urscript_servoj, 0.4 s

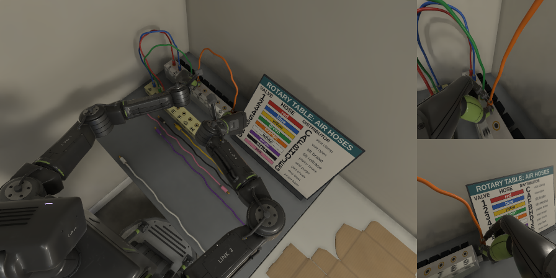R joints 92 20 -99 88 38 -74 145, 654 -40 185, 51 43 -74, 63 -77 0, 1, tips 17 36 124, 16 59 126, 7 46 62, -11 43 55, -22 42 50. L joints 69 19 -69 62 15 -74 129, 739 184 118, 62 -22 -76, -35 -94 -2, 1, tips 16 -35 124, 16 -58 125, 7 -45 63, -10 -44 56, -22 -42 51. Torso joints 455. Base. Camera 191 -238 1034, 35 23 -91, 57 -82 1
servoj([1.6076, 0.3487, -1.7208, 1.5296, 0.6650, -1.2992, 2.5236]) # right
rq_move(251) # right
set_thumb([0.017, 0.036, 0.124]) # right
set_index([0.016, 0.059, 0.126]) # right
set_middle([0.007, 0.046, 0.062]) # right
set_ring([-0.011, 0.043, 0.055]) # right
set_little([-0.022, 0.042, 0.050]) # right
servoj([1.2046, 0.3255, -1.2007, 1.0831, 0.2558, -1.2910, 2.2476]) # left
rq_move(251) # left
set_thumb([0.016, -0.035, 0.124]) # left
set_index([0.016, -0.058, 0.125]) # left
set_middle([0.007, -0.045, 0.063]) # left
set_ring([-0.010, -0.044, 0.056]) # left
set_little([-0.022, -0.042, 0.051]) # left
set_torso([0.455])
set_base([0.000, 0.000, 0.0000])

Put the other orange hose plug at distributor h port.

servoj([1.6074, 0.3477, -1.7211, 1.5280, 0.6648, -1.2987, 2.5228]) # right
rq_move(255) # right
set_thumb([0.016, 0.054, 0.117]) # right
set_index([0.020, 0.040, 0.119]) # right
set_middle([0.007, 0.045, 0.062]) # right
set_ring([-0.010, 0.044, 0.055]) # right
set_little([-0.021, 0.042, 0.050]) # right
servoj([1.1960, 0.3249, -1.2026, 1.0832, 0.2491, -1.2874, 2.2542]) # left
rq_move(255) # left
set_thumb([0.017, -0.054, 0.117]) # left
set_index([0.019, -0.038, 0.116]) # left
set_ring([-0.010, -0.044, 0.055]) # left
set_little([-0.022, -0.042, 0.050]) # left
set_base([0.000, 0.000, 0.0002])
